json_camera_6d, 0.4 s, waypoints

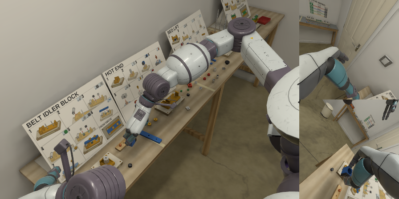R -77 160 1135, -29 61 74, -47 58 -66, 20, tips 22 30 153, 22 86 155, 8 56 79. L -288 221 650, -42 3 91, 74 -56 36, 119, tips 21 13 152, 30 -130 154, 6 -130 154. Base. Camera 1017, 0 -76 -65
{"right": {"position": [-0.077, 0.160, 1.135], "rotation": [0.830, 0.545, -0.117, -0.474, 0.580, -0.663], "gripper": 0.020, "thumb": [0.022, 0.030, 0.153], "index": [0.022, 0.086, 0.155], "middle": [0.008, 0.056, 0.079]}, "left": {"position": [-0.288, 0.221, 0.650], "rotation": [-0.520, -0.826, -0.217, 0.744, -0.563, 0.360], "gripper": 0.119, "thumb": [0.021, 0.013, 0.152], "index": [0.030, -0.130, 0.154], "middle": [0.006, -0.130, 0.154]}, "base": [0.000, 0.000, 0.000]}

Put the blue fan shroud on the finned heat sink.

{"right": {"position": [-0.104, 0.149, 1.111], "rotation": [0.553, 0.755, -0.354, -0.809, 0.385, -0.443], "gripper": 0.004, "thumb": [0.022, 0.040, 0.151], "index": [0.024, 0.075, 0.152], "middle": [0.008, 0.056, 0.079]}, "left": {"position": [-0.288, 0.221, 0.651], "rotation": [-0.520, -0.826, -0.217, 0.744, -0.563, 0.360], "gripper": 0.119, "thumb": [0.021, 0.013, 0.152], "index": [0.030, -0.130, 0.154], "middle": [0.006, -0.130, 0.154]}, "base": [0.000, 0.000, 0.000]}
